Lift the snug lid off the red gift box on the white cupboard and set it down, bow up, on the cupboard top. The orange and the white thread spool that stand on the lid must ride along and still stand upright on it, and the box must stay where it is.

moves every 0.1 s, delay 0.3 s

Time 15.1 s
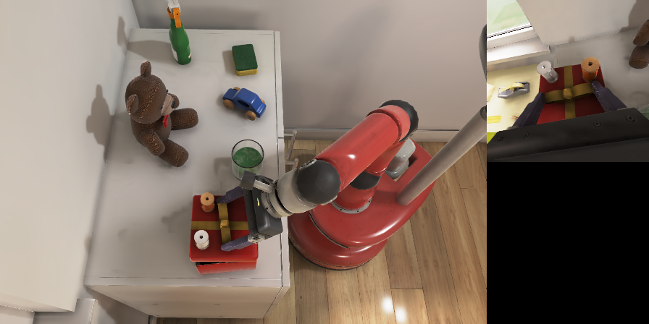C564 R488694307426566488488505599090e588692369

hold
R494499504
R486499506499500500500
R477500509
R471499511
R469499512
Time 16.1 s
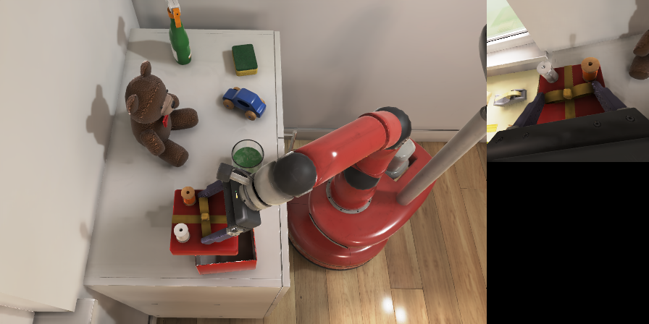C564 R477694311426566487488505599090e583694365

R455502516499499500500
R453504516
R453507513e452521499
R456512509e453524499
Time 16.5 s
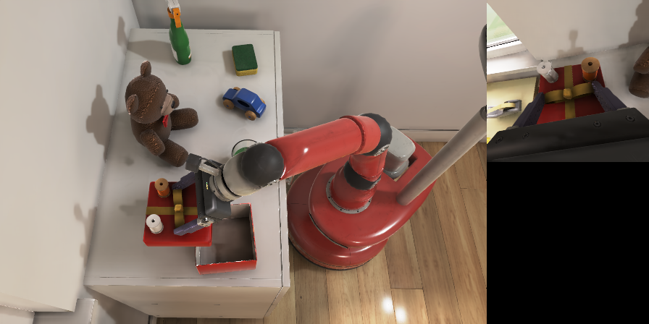C564 R460695317426566487488505599090e567698363

R463517505e462521500
R471522500e475515502
R479529495e487506506
R484536493e494502510
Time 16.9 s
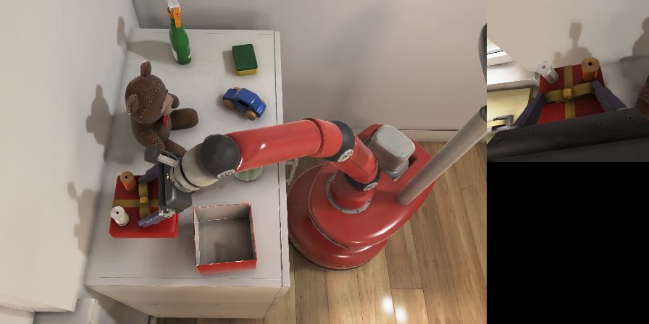C564 R441699321427566486487506599090e549707363

R490536494e498499513
R495533496500499500500e500497512
R499523499
R501517500
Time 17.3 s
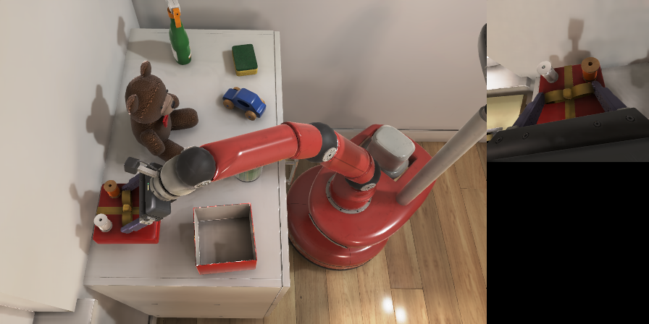C564 R432712319426566486487506599090e545708366

R501511500
R501508501
R501504501
hold
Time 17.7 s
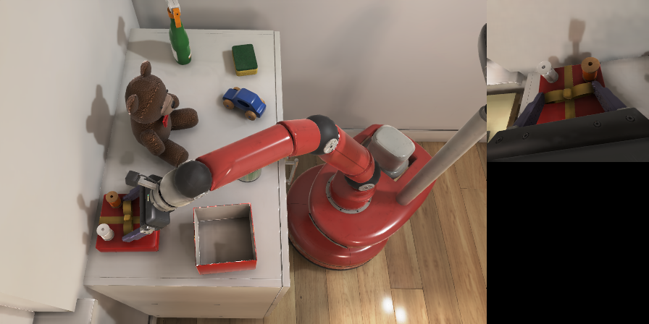C564 R431721318426566486486506599090e547707369

hold
R500500500500500500520
hold
R500499500
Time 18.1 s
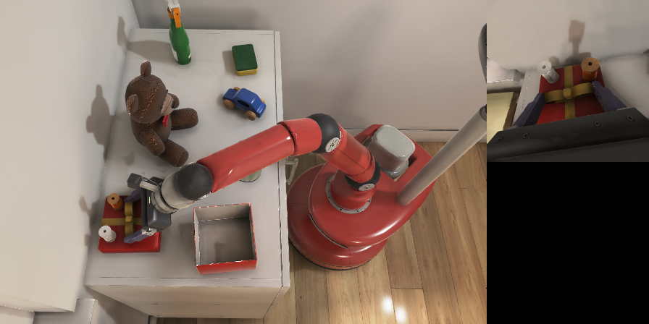C564 R431723319426566486486505599090e547706369

R501498501
R504492501
R509484502
R516473503
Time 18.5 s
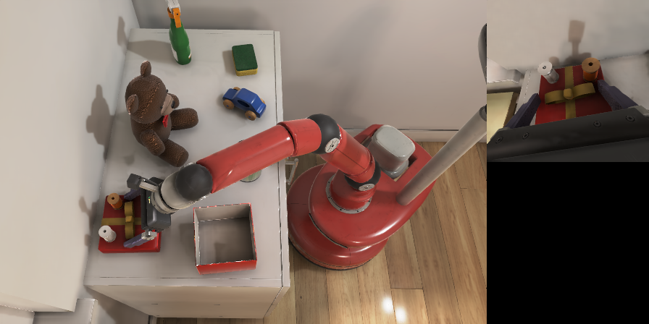C564 R431723318426566486486505599110e547707369

R521466505
R528462506
R533462507
R534464507
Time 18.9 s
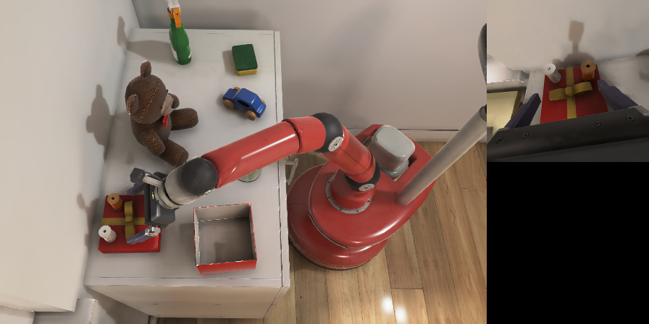C564 R436714320426566486486505599110e550704370

R530469506
R522477504
R515485503
R508492502
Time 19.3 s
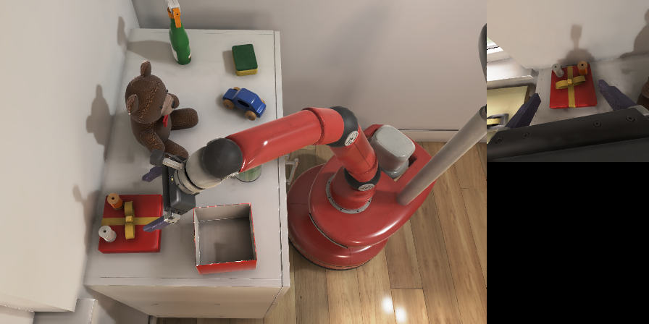C564 R449699322426566486486505599110e559700371

hold
hold
hold
hold
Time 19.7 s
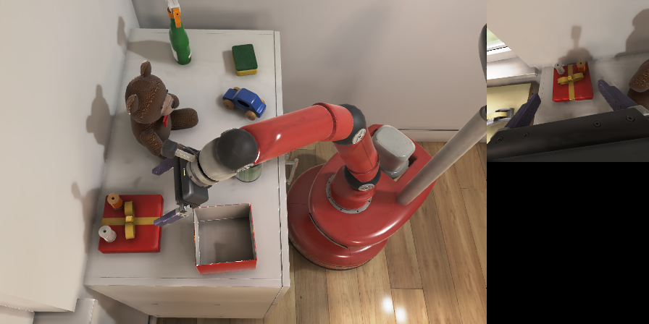C564 R453695323426566486486505599110e561699371

hold
hold
R502499500
hold
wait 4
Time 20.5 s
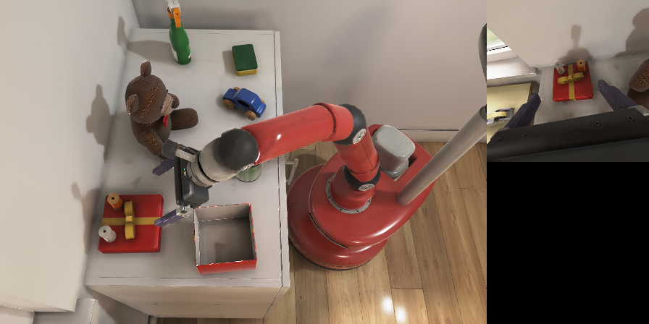C564 R453695322426566486486505599110e561699371

hold
hold
hold
hold
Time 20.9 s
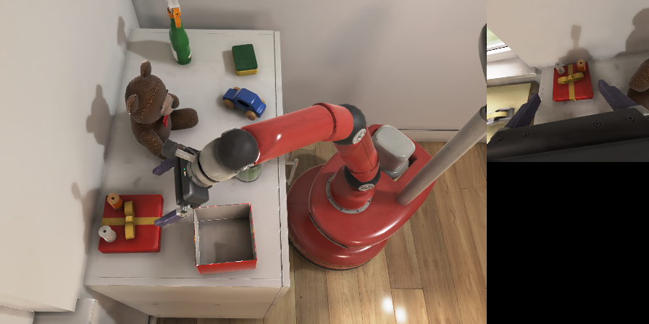C564 R453695322426566486486505599110e561699371

hold
hold
hold
hold
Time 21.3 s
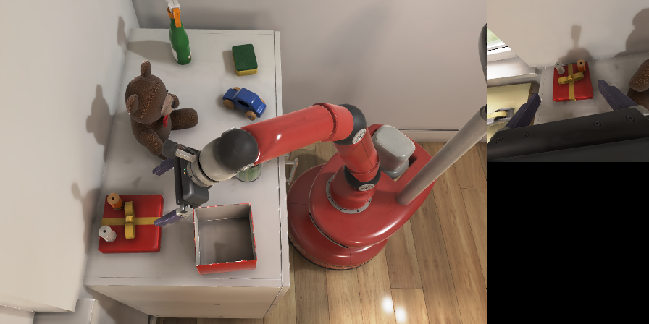C564 R453695322426566486486505599110e561699371

done
